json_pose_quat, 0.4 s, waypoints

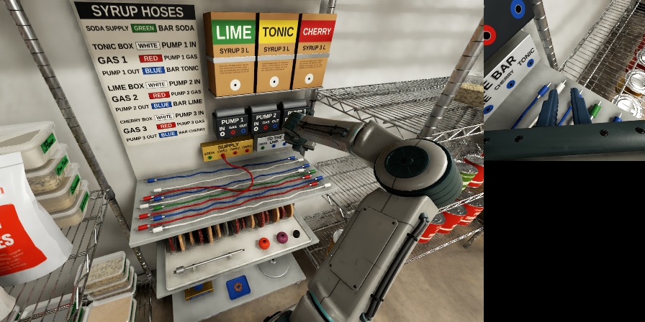R 572 -407 109, 40 -59 -70, -83 -56 -1, 18. Base. Head -23 34. Camera 5 115 530, 76 -33 -56, -39 -92 0
{"arm": {"position": [0.572, -0.407, 0.109], "rotation": [0.178, 0.813, -0.434, 0.344], "gripper": 0.018}, "base": [0.000, 0.000, 0.000], "head": [-0.405, 0.594]}

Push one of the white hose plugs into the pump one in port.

{"arm": {"position": [0.594, -0.441, 0.082], "rotation": [0.204, 0.780, -0.490, 0.331]}}
